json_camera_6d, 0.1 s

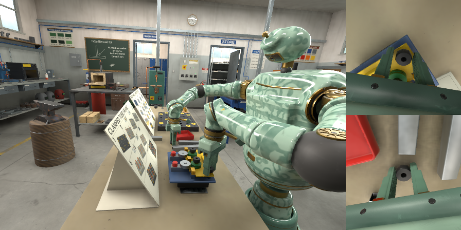R 0 161 936, -5 96 27, 33 27 -91, 26. L 131 192 561, -5 97 26, -68 16 -72, 35. Base. Camera 1264, 5 -96 -27
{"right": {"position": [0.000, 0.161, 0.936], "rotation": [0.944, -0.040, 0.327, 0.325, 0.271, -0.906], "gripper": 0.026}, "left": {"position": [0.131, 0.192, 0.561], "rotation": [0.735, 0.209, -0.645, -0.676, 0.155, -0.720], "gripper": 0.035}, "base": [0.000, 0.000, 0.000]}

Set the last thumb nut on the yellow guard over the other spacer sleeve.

{"right": {"position": [0.000, 0.161, 0.936], "rotation": [0.944, -0.039, 0.327, 0.325, 0.271, -0.906], "gripper": 0.000}, "left": {"position": [0.131, 0.190, 0.560], "rotation": [0.979, 0.097, -0.179, -0.198, 0.239, -0.951], "gripper": 0.035}, "base": [0.000, 0.000, 0.000]}
